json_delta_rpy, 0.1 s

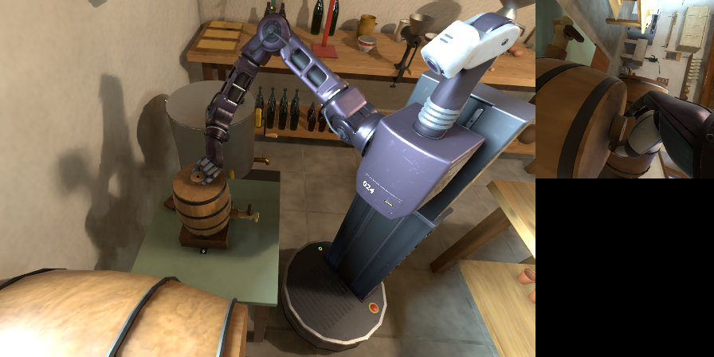R 450 -360 274, 82 2 -57, -2 100 0, 24, tips 13 13 104, 13 62 105, 5 38 53, -9 36 47, -19 35 42. Base. Camera 606 152 841, -42 -52 -74, -81 58 5

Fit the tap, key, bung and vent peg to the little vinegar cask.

{"arm": {"position": {"x": 1.0, "y": 0.3, "z": 0.0}, "grip": 0.11}}
